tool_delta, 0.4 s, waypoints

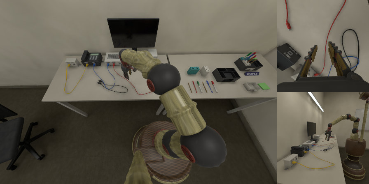R -92 704 571, 0 99 17, -53 14 -84, 44. Base. Camera 802, 0 88 48, 100 0 0

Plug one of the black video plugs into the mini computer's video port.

R384620489509488483500 B500500500
